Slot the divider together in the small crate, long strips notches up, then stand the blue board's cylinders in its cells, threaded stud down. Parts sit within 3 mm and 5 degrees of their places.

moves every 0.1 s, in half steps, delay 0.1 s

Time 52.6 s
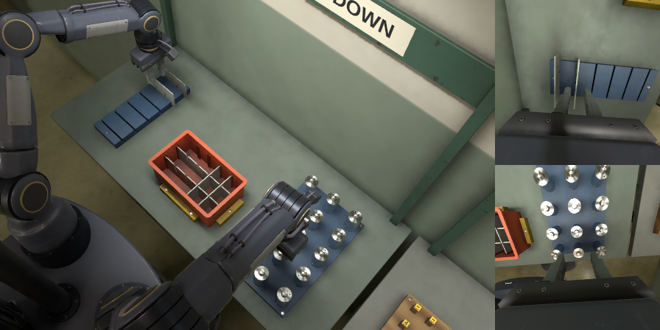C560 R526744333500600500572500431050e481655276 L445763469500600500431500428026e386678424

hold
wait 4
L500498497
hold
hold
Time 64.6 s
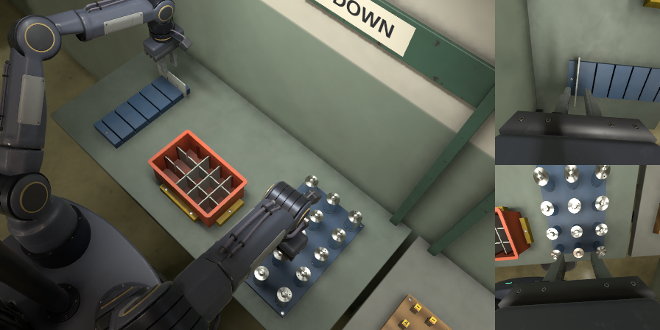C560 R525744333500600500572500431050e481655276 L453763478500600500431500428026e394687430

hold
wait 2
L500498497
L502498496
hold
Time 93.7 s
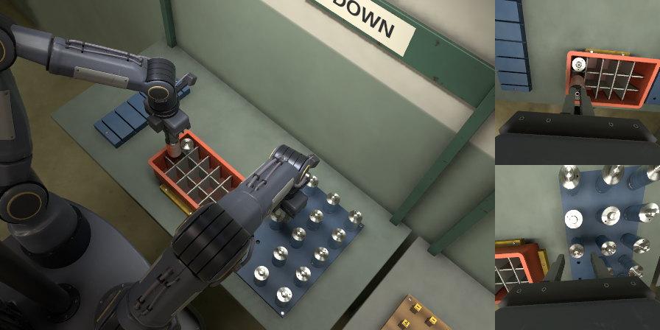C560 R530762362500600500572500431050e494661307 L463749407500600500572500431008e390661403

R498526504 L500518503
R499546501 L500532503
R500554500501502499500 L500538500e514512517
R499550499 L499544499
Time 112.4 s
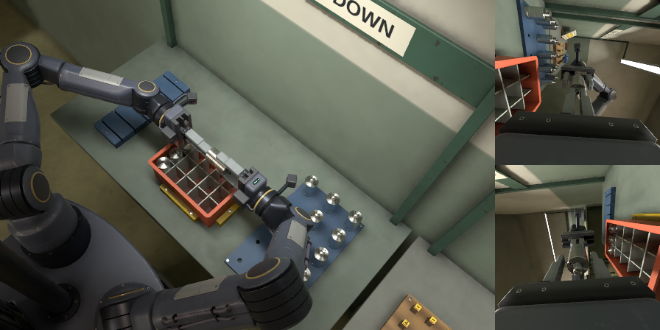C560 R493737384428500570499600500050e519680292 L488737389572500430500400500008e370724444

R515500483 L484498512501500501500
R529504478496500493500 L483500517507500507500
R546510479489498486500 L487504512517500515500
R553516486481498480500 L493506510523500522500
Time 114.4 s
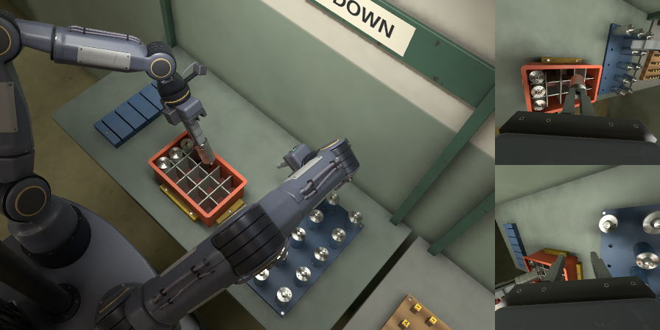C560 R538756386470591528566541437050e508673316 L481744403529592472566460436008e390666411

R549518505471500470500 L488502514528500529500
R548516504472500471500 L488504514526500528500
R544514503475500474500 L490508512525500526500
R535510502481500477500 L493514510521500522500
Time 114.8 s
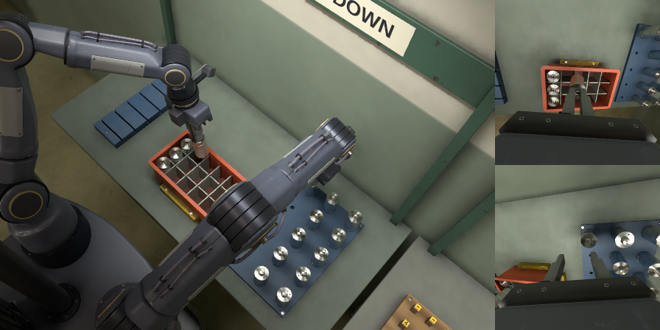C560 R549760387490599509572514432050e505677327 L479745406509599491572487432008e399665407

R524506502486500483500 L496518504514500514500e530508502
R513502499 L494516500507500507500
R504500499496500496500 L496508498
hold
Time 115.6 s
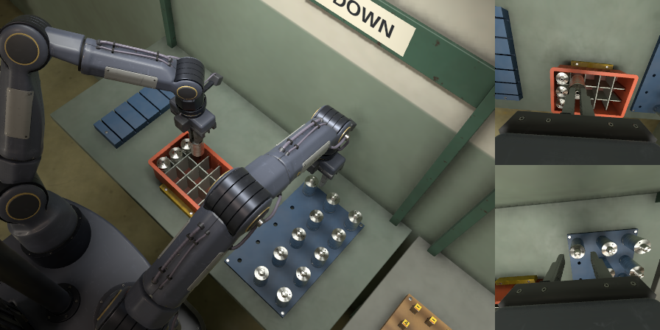C560 R554762387500600500572500431050e504679331 L478749407500600500572500431008e403666407

R497534497 L497526500
R499550499 L499534499
R499554499 L499540499
R499544499 L499546499501502499500
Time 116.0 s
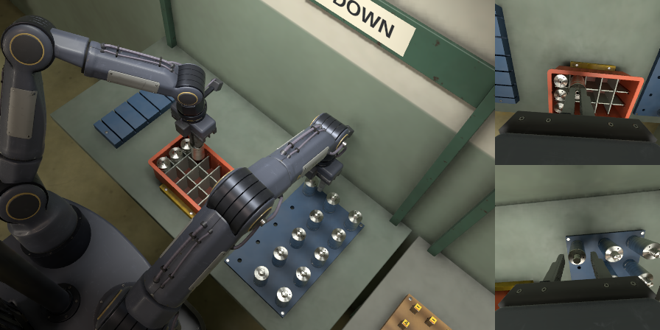C560 R554770387500600500572500431050e505680332 L478755407500600500572500431008e404667408

R499524499 L497546500
R499510499 L499542499
L499534499
L497524500
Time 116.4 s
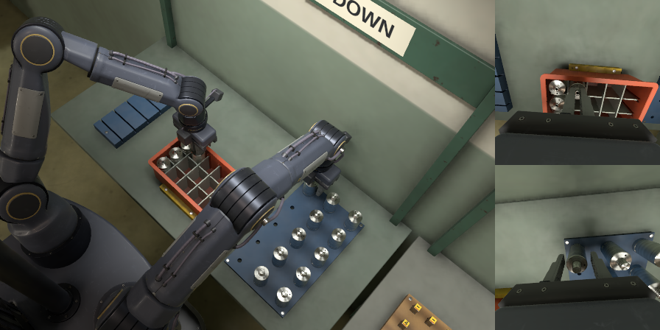C560 R554775387500600500572500431050e507683333 L478765407500600500572500430008e408670410

L497510500
hold
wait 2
R499498499500500500460 L499500499500500500510
R499498499500500500460 L499500499500500500505
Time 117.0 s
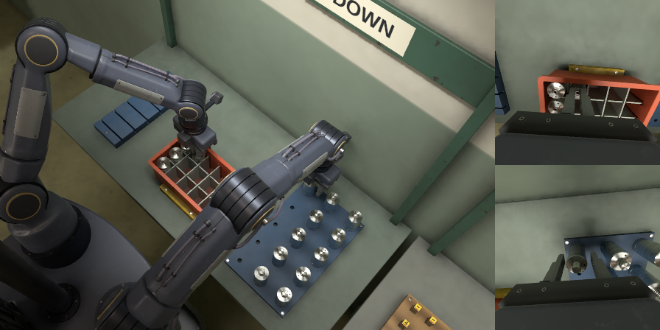C560 R554775387500600500572500431050e507683333 L478767407500600501572500430008e408671410

R499498499500500500460
R499498499500500500460
R499498499
hold
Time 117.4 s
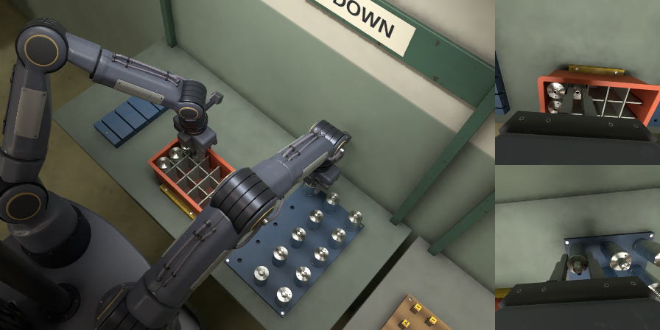C560 R554775387500600500572500431035e507683333 L478767407500600500572500430013e409671410

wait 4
R499484499501500501500 L499488499
R497468500504500504500 L499474499497500497500
R496444501512500510500 L500456494489500488500
R493426504518500519500 L502450493482500481508
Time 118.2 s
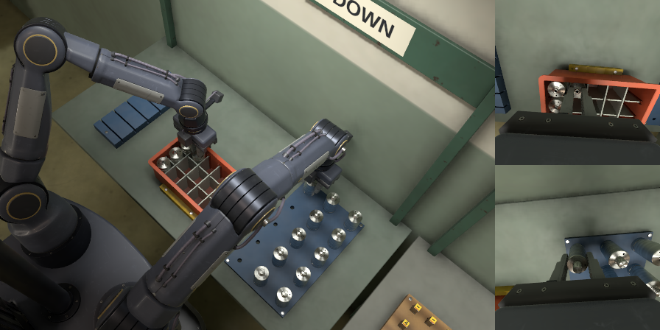C560 R554771387498600502572503431035e507681331 L478763407502600499572498430013e405669410

R490414504523500525500 L504458490477500475500
R486414505526500528500 L506474486474500472500
R473430504528500529500 L505482485472500471500e450512528
R459448500528500529500 L505482485472500471500
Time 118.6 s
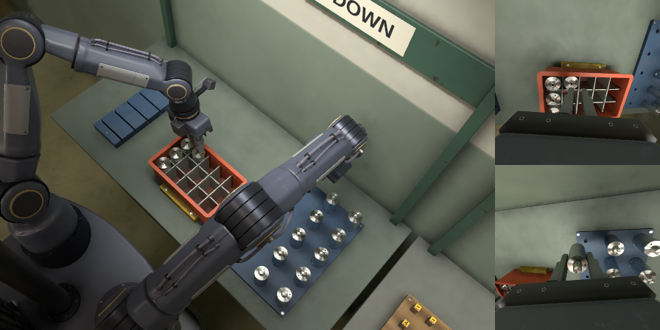C560 R552757388483597517570524433035e509679324 L479756405517597484570477432017e397668412

R445468497528500529500 L505482487472500471500
R435478496528500529500 L506482486472500471500
R432484495528500529500 L505482485472500471500
R432484495528500529500 L505480485472500471500
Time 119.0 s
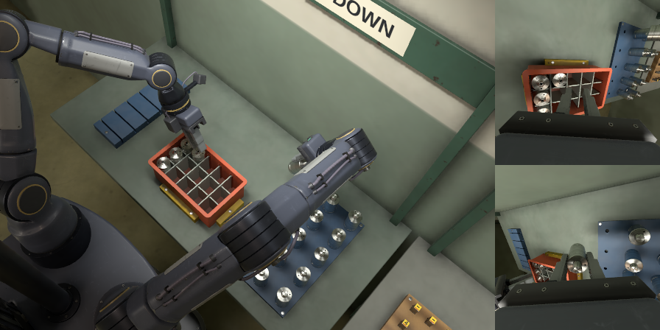C560 R540749388462585537561553441035e511674311 L481752402538585464561448441021e385673420

R435486496526500528500 L503480486472500471500
R434484494528500529500 L503480486472500471500
R435484493528500529500 L503480486471500472500
R434482491528500529500 L503478486472500471500
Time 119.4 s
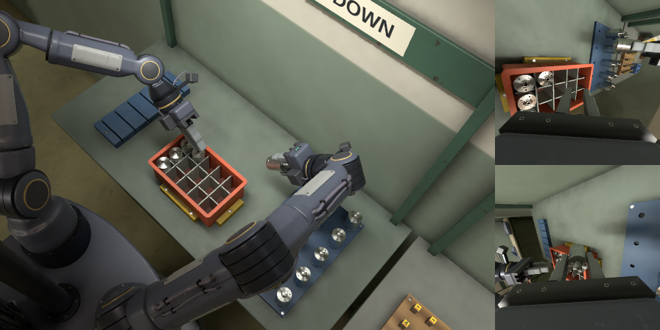C560 R528746388448569550550572452035e512673304 L481749400552570451550428451021e378678425

R435482493528500529500 L502478487472502471500e462574547
R435482493528500529500 L502478487472500471500
R435482493528498529500 L502478490471500470500
R437480491526498528500e513510485 L500476489472500471500
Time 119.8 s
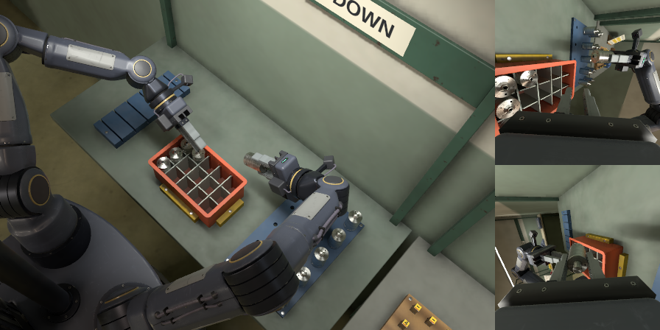C560 R513742387435542563531591471035e514674295 L482744397565543438531410470021e369697436

R437482491526500528500e513512488 L500476489472500471500
R438482490528500529500 L500476489472500471500
R441484490526500528500 L499480490474500472500
R448484492523498525500 L500480492478500477500
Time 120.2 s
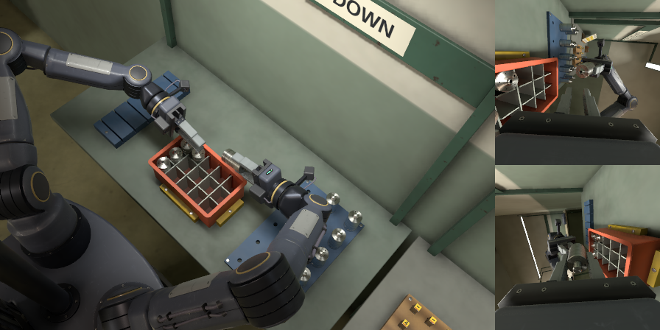C560 R500739385429516569512599489035e517677292 L483739395571516432511401489021e364716442

R462486492517498517500 L499484493483500483500
R475490494511500512500 L499490496489500488500
L499494496
R494498497503500503500
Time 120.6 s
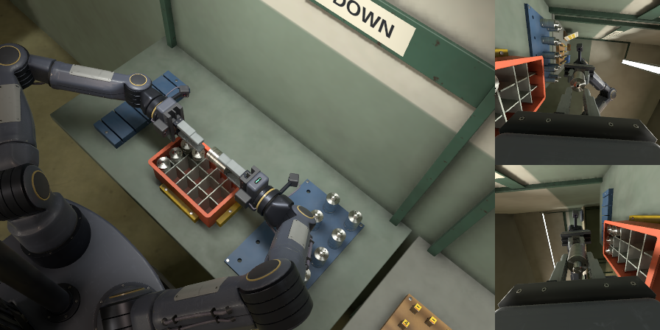C560 R493737384428500570500600500035e519680291 L483737394572500431500400500021e363726443

hold
hold
hold
hold
L507500490
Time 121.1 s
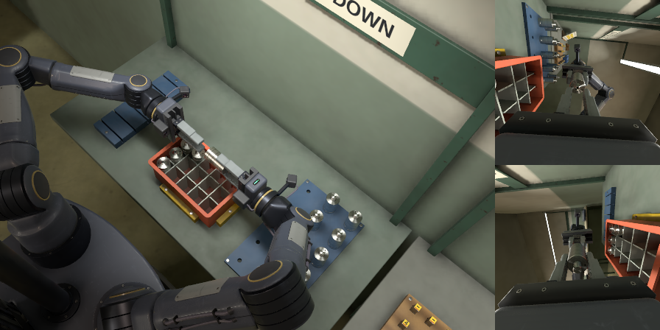C560 R493737384428499570500600501035e520680291 L483737394572500431500400500021e363726443

L516500482
L519498476499502499500
L517498481
L512498486
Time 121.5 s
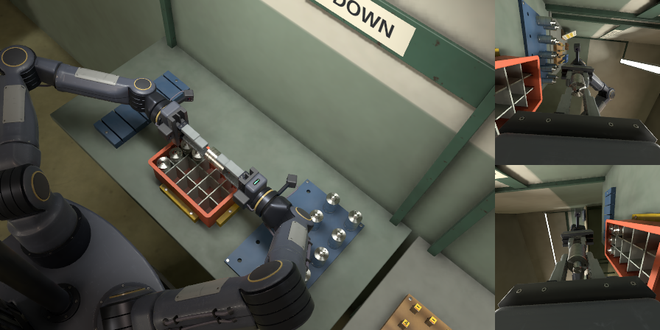C560 R493737384428500570500600500035e520680291 L486737391572500430500400500021e368727444

L507498490
hold
hold
L500498497500500500479
hold
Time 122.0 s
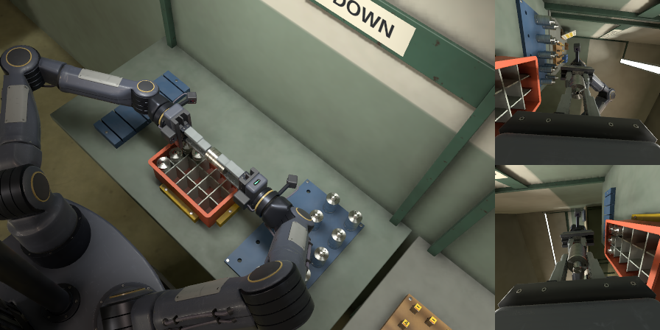C560 R494737384428500570500600500035e520680291 L487737390572500430500400500021e369727444

hold
hold
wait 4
R496498501500500500515
hold
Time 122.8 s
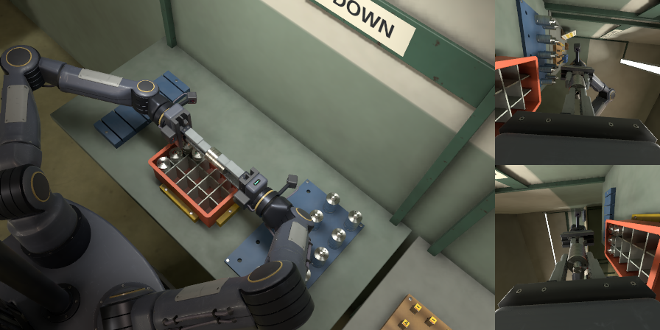C560 R494737384428500570500600500035e520680291 L488737390572500430500400500008e369727444

hold
L499498496
hold
hold
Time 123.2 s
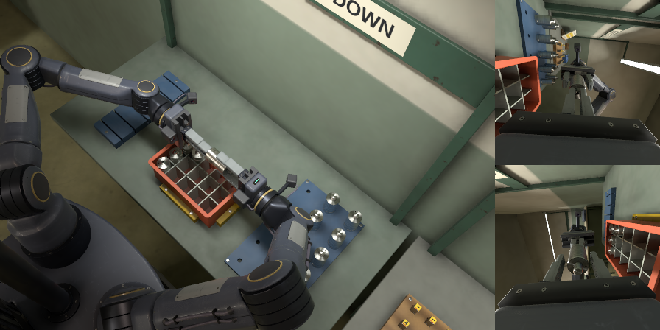C560 R493737384428500570500600500050e520680291 L488737389572500430500400500008e369727444

R503500492 L493498504
R513500482 L484498512501500501500
R523502469494500494500 L481500515508500506500
R532510456488500487500 L484504510517500515500
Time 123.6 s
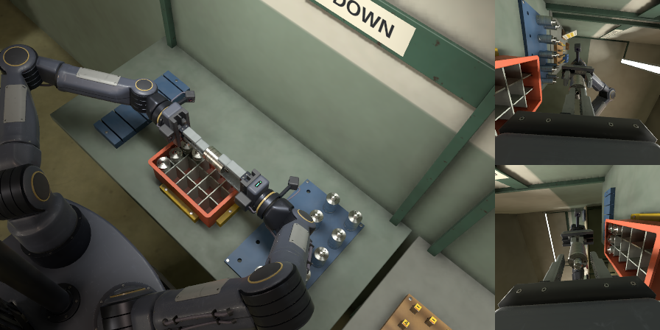C560 R495737382428500570500600500050e519680291 L486737391572501430501400499008e368726444

R531516448481498480500 L489506503522500523500
R525522448475500474500 L490508501525500526500
R517524454474500472500 L489508503526500528500
R512524455472500471500 L487508504526500528500
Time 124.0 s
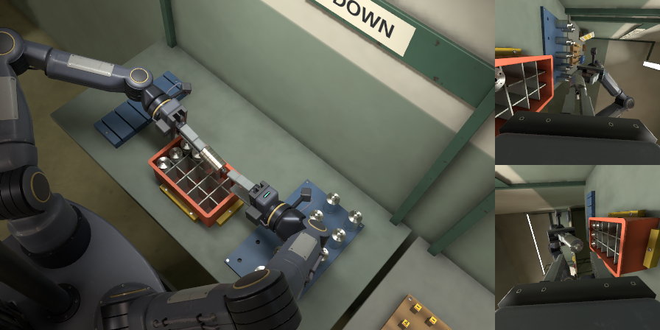C560 R502741371430524568517597483050e511672285 L483739393569528433520404481008e367703438

R514524454472500471500 L487508504526500528500
R515524452471500470500 L487508504529498528500
R517524454472500471500 L487506504528500526500
R517524454472498471500 L486506502526500528500
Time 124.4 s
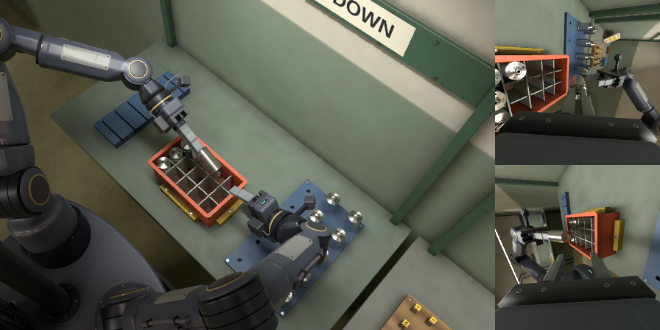C560 R505747362438551560536586465050e502665282 L481741394561553441538415463008e371683428

R517524451471498470500 L486508505528500529500
R518522452472500471500 L486506505528500529500
R518520452472500471500 L484504507526500528500
R518520452472500471500 L484504507526500528500
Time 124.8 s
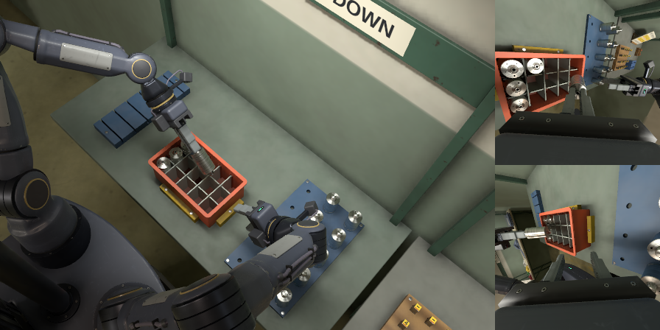C560 R509752352451573547553568449050e494660280 L478743395547575454554434448008e377671417

R517520451472500471500 L484504507528500526500
R517520451472500471500 L484504507528500526500
R518520450471500470500 L484504507526500528500
R521518450471500470500 L483502508528500529500
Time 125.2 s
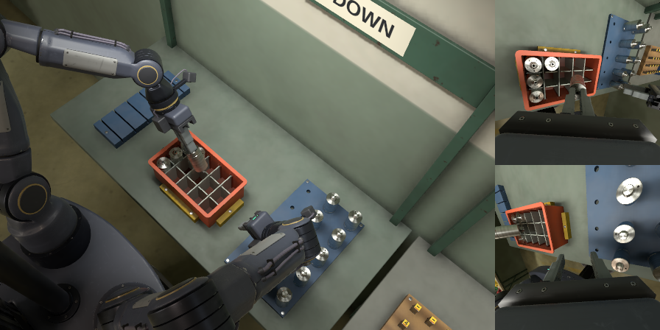C560 R513756342468590531565544438050e487657278 L475744397531590470565457437008e383665411

R520518451472500471500 L483502508526500528500e533492485
R520518451472500471500 L483502508526500528500e534496490
R518516450472500471500 L483504508526500528500e538498491
R517514454474500472500 L486506505526500525500
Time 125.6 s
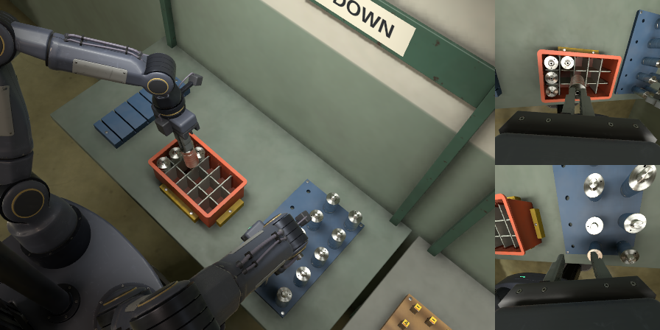C560 R517760333485598514570521432050e484656277 L472745398514598486570480432008e388664408

R514510462479500478500 L487514504521500519500
R511506473485500484500 L491520503514500514500
R506502486492500491500 L494518503507500507500
L497508500503500503500
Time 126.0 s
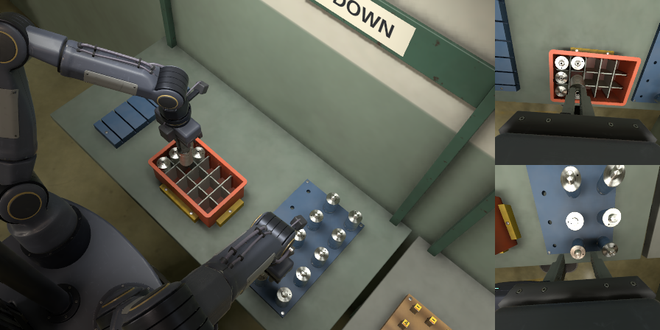C560 R520762326500600501572501430050e482655276 L470749400501600500572499430008e396664407

hold
hold
hold
hold
R496512498499498499500 L497508500
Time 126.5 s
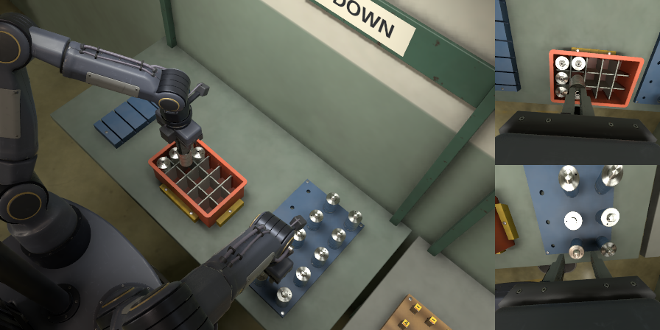C560 R520762326500600501572501430050e482655276 L470749399501600500572500430008e396664407

R494526500 L496520498
R494544500 L496532498
R497554500 L499538499
R497550500 L499544499
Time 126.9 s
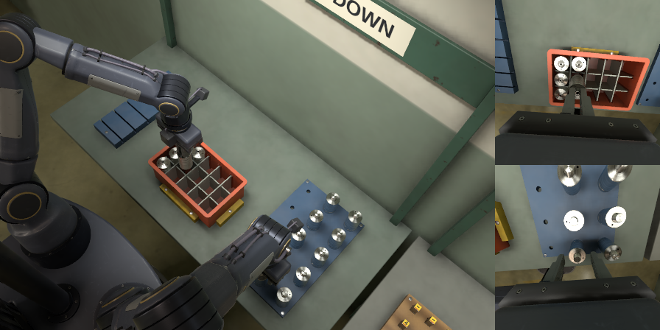C560 R519768326500600500572500431050e485656278 L470754399501600500572500430008e397665407

R499536499 L499546499
R499518499 L497544500
L499538499500500500500
R497498500 L497530500
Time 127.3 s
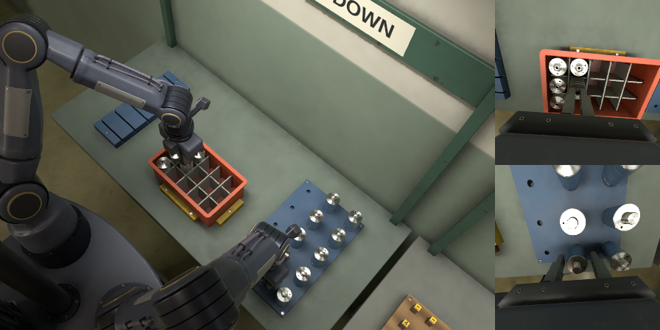C560 R519775326500600500572500431050e490658282 L470763399500600500572500430008e401667409

L499518499
L499506499
hold
hold
R499498499500500500460 L499502499500500500510
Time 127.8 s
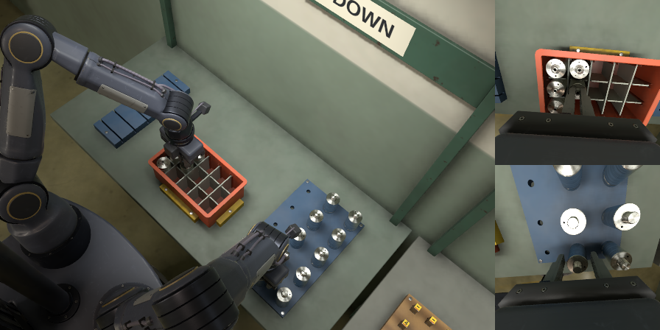C560 R519775326500600500572500431050e490658282 L470767400500600500572500430008e403669410

R499498499500500500460 L499502499500500500505
R499498499500500500460
R499500501500500500460
R497500500500500500465
hold
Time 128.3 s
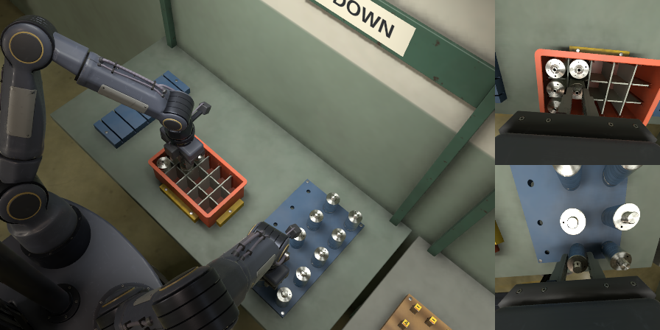C560 R519775326500600500572500431035e490658282 L470767399500600500572500430018e403669410

hold
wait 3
R497486500501500501500 L499488499
R497470500504500504500 L499474499497500497500
R497446503511500512500 L502458496489500488500
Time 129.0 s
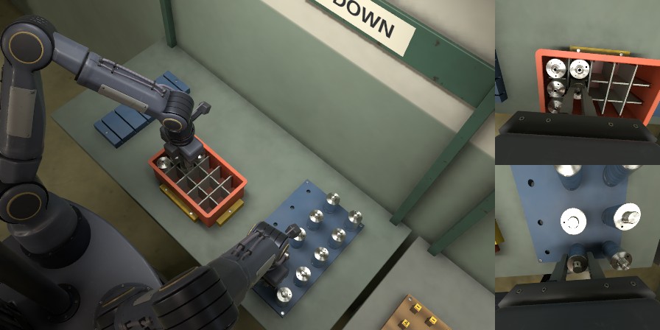C560 R519774326500600500572500431035e490658282 L470766400500600500572500430013e403668410

R493428504518502519500 L503452494481500480507
R493414507523502525500 L507458493475500474500e442498517
R490412512526500528500 L510470493474500472500
R484428526529498528500 L512482492472500471500
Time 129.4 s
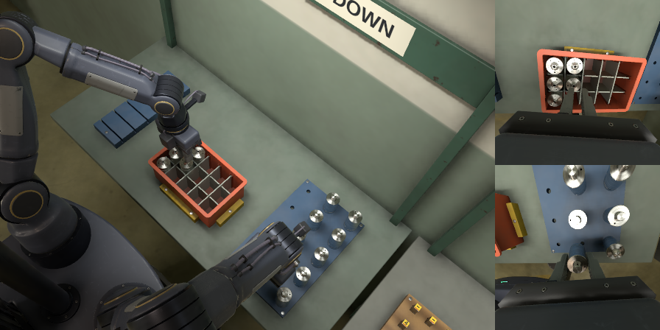C560 R518759327485598514570520432035e480655274 L472757398514598487570480432013e391667412

R478450538528500529500 L512484492472500471500
R473468550528500529500 L510482493472500471500
R472480557528500529500 L511482495472500471500
R470486561528500529500 L513482493472500471500
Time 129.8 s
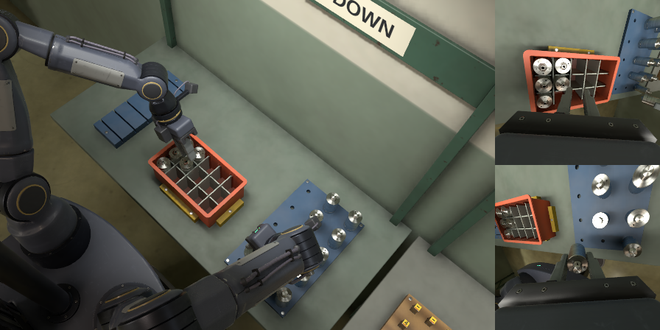C560 R514749336466588532564547439035e483656275 L474753397533589468564454438020e382670417

R469486563528500529500 L513480493472500471500
R469486563528500529500 L512480492472500471500
R472484560526500528500 L510480493472500471500
R472484560528500529500 L510480493472500471500e462566550
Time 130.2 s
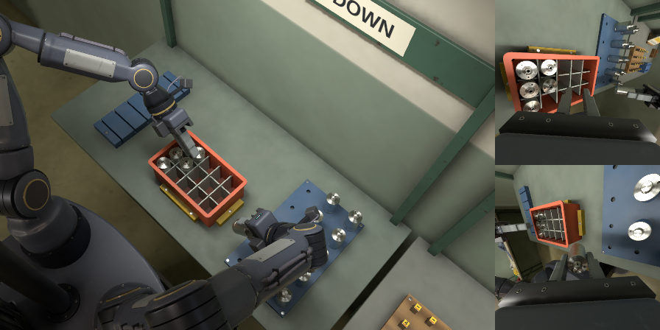C560 R508747349449572548552570450035e491659279 L477750396550572452552431450020e375678424

R470484559528500529500 L509478495471500470500e463576551
R470484559528502529500 L509478495472502471500e466580549
R472482560529500528500 L510476496472500471500
R473482559528500529500 L510478496472500471500
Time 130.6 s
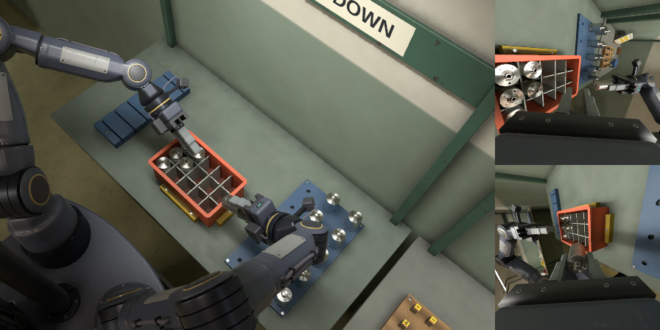C560 R503744360438552559538585464035e498662282 L479746395561553441538415463020e369690432

R474480557526500528500 L507478496472500471500
R473480556528500529500 L507476496472500471500
R473480556528500529500 L507476496472500471500
R476484553526502528500 L506478497474500472500
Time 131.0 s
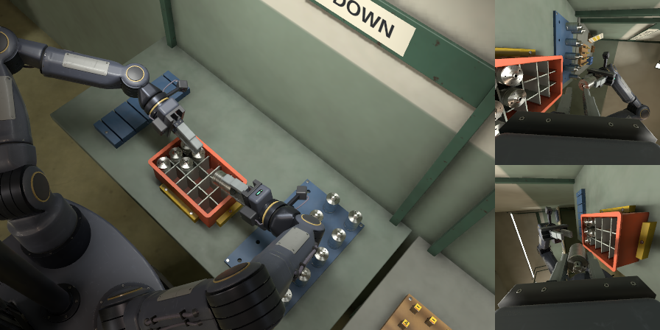C560 R498740373430527566519596482035e508669288 L481741395570527433519404481020e364709440

R480486546522502523500 L504480499477500475500
R484488532517500517500 L503484497482500481500
R490490521511500512500 L502490496489500488500
R494494508 L500494497
